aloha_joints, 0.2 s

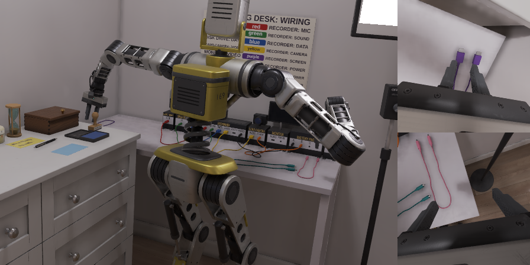R joints -8 59 6 132 53 -81 23, 385 -321 882, 46 8 -88, 17 -99 0, 110. L joints 42 98 -96 49 122 -54 145, 108 780 812, -13 15 -98, -34 92 19, 29. Torso joints 390. Base. Camera -1226 -873 1346, 77 58 -26, 61 -79 8
[0.733, 1.712, -1.669, 0.863, 2.128, -0.941, 2.533, 0.26, -0.148, 1.024, 0.098, 2.300, 0.916, -1.418, 0.403, 1.00, 0.390, 0.000, 0.000, 0.000]

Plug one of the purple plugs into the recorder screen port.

[0.732, 1.712, -1.672, 0.861, 2.130, -0.937, 2.530, 0.26, -0.147, 1.024, 0.098, 2.300, 0.916, -1.419, 0.403, 1.00, 0.390, 0.000, 0.000, 0.000]
